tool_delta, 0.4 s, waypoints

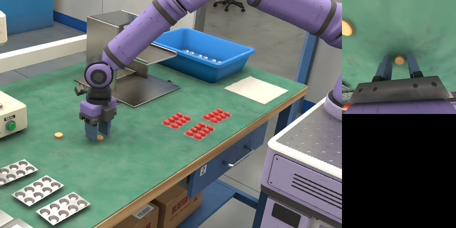R -146 644 1117, 0 100 0, 61 0 79, 38. Camera 666, 5 45 89, 99 -10 0

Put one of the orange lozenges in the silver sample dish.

R500500507500500500493
